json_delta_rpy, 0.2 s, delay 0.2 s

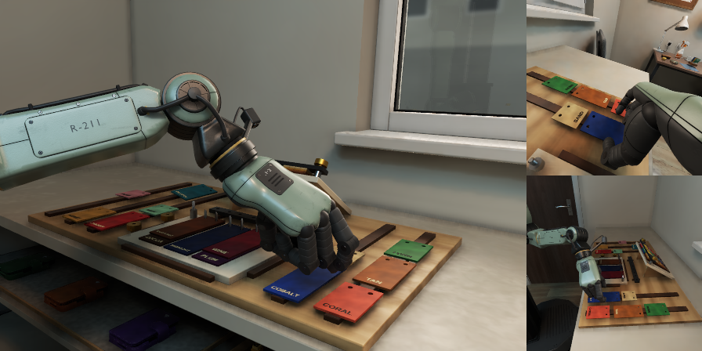R 385 -420 47, 35 -11 -93, -31 -95 0, 35, tips 21 19 135, 21 94 137, 8 52 89, -13 48 79. Camera -167 -533 277, 93 31 -20, 32 -95 3

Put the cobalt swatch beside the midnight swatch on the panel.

{}
